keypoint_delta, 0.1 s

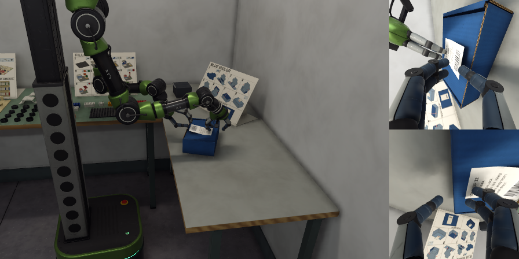R 141 712 1398, 3 89 46, -99 -2 10, 46, tips 0 -29 145, 12 40 147, -12 28 146. L -10 697 1415, 85 50 -13, -50 87 7, 16, tips 0 16 144, 12 -17 147, -12 -17 147. Base. Camera 1613, 2 46 89, 100 -4 0

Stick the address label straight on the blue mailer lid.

R497510501490499500521502497t500500500i500481499m500500500 L494500501497504501502496501t500501501i500500500m500500500 B500500500
